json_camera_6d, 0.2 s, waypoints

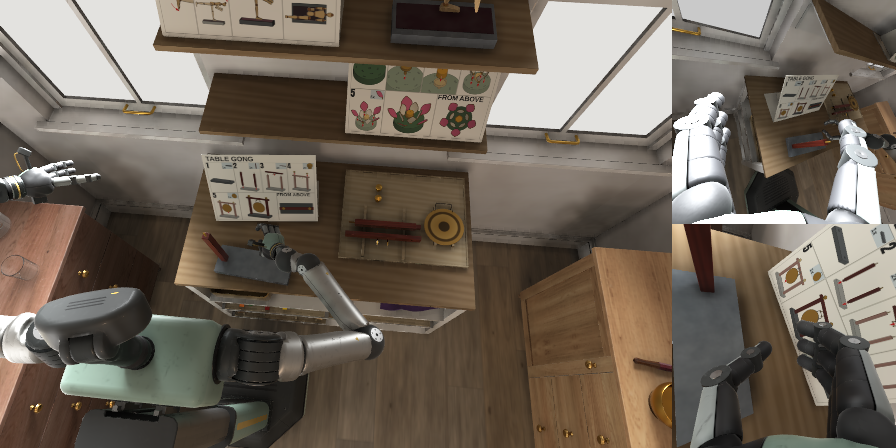R -265 45 1412, -49 -29 82, 28 -95 -17, 29, tips 0 -23 144, 23 22 146, 0 23 146, -23 23 146. L -734 -144 1124, 57 -31 76, 82 19 -54, 126, tips 0 76 145, 23 -74 147, 0 -74 147, -23 -74 147. Base. Camera 1479, 0 -39 -92
{"right": {"position": [-0.265, 0.045, 1.412], "rotation": [-0.827, -0.143, -0.544, 0.277, -0.945, -0.173], "gripper": 0.029, "thumb": [0.000, -0.023, 0.144], "index": [0.023, 0.022, 0.146], "middle": [0.000, 0.023, 0.146], "ring": [-0.023, 0.023, 0.146]}, "left": {"position": [-0.734, -0.144, 1.124], "rotation": [-0.023, -0.931, -0.365, 0.821, 0.191, -0.538], "gripper": 0.126, "thumb": [0.000, 0.076, 0.145], "index": [0.023, -0.074, 0.147], "middle": [0.000, -0.074, 0.147], "ring": [-0.023, -0.074, 0.147]}, "base": [0.000, 0.000, 0.000]}

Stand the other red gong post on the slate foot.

{"right": {"position": [-0.220, 0.034, 1.434], "rotation": [-0.923, -0.122, -0.365, 0.238, -0.926, -0.293], "gripper": 0.032, "thumb": [0.000, -0.026, 0.145], "index": [0.023, 0.024, 0.147], "middle": [0.000, 0.024, 0.147], "ring": [-0.023, 0.024, 0.147]}, "left": {"position": [-0.735, -0.144, 1.124], "rotation": [-0.023, -0.931, -0.365, 0.821, 0.190, -0.537], "gripper": 0.126, "thumb": [0.000, 0.076, 0.145], "index": [0.023, -0.074, 0.147], "middle": [0.000, -0.074, 0.147], "ring": [-0.023, -0.074, 0.147]}, "base": [0.000, 0.000, 0.000]}
